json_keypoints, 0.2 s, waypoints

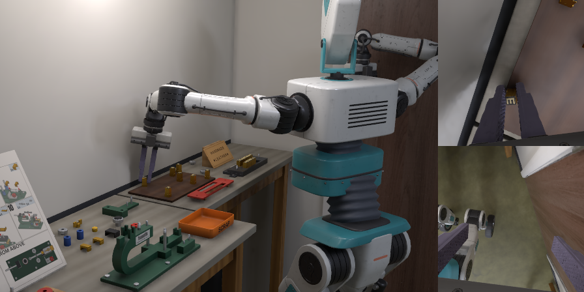R 280 -340 241, 0 0 -100, 0 -100 0, 128. L 480 450 34, 8 13 -99, -54 -83 -16, 17. Base. Camera -1238 1365 632, 79 -56 -24, -57 -82 2
{"right": {"points": [280.4, -340.0, 360.6, 280.6, -266.0, 240.6, 280.4, -414.0, 240.6]}, "left": {"points": [470.2, 434.3, 152.7, 470.3, 434.9, 31.3, 490.3, 465.6, 37.1]}, "base": [0.0, 0.0, 0.000]}

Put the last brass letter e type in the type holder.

{"left": {"points": [470.1, 434.3, 152.8, 474.8, 441.9, 32.8, 485.6, 458.5, 35.9]}}
